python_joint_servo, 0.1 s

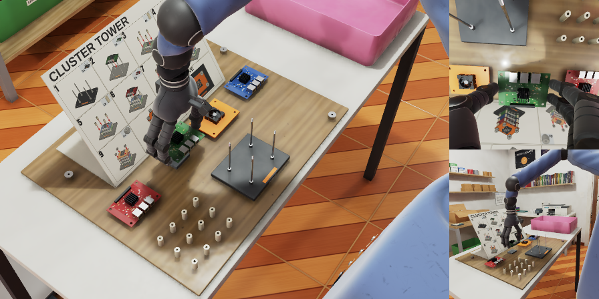R joints 123 10 -122 111 -54 21 80, 662 74 82, 0 2 -100, -33 95 2, 96, tips 0 -61 177, 15 57 178, -15 57 178. Torso joints 555. Camera -79 463 1088, 51 -35 -78, -57 -82 0
arm.servo_j([2.146, 0.175, -2.127, 1.935, -0.945, 0.373, 1.392])
arm.gripper.move(0.096)
arm.move_thumb(0.000, -0.061, 0.177)
arm.move_index(0.015, 0.057, 0.178)
arm.move_middle(-0.015, 0.057, 0.178)
torso.move(0.555)

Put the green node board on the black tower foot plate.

arm.servo_j([2.202, 0.231, -2.108, 2.008, -0.961, 0.404, 1.406])
arm.gripper.move(0.081)
arm.move_thumb(0.000, -0.054, 0.177)
arm.move_index(0.015, 0.052, 0.178)
arm.move_middle(-0.015, 0.052, 0.178)
